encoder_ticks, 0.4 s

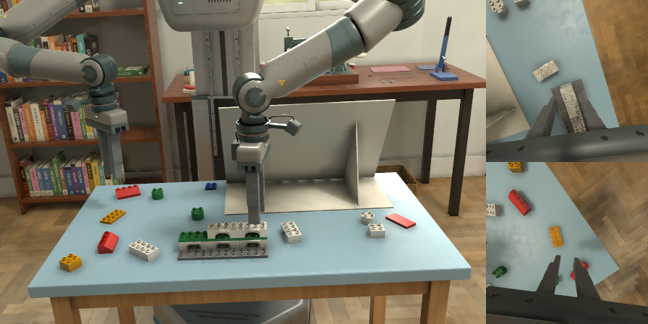R joints 50 47 -88 127 -129 84 117, 390 -206 103, 0 0 -100, -58 -81 0, 30. L joints 73 35 -110 99 69 -64 -20, 548 185 82, 0 0 -100, 100 -3 0, 46. Torso joints 844. Base. Camera 1476 335 557, -92 -17 -36, -17 98 -5
2612,2584,1042,3494,575,3009,3380,30,2877,2444,800,3175,2835,1321,1819,46,844,0,0,2048

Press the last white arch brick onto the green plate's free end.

2468,2614,1035,3534,430,2992,3652,30,2914,2502,734,3243,2822,1360,1457,46,845,0,0,2048
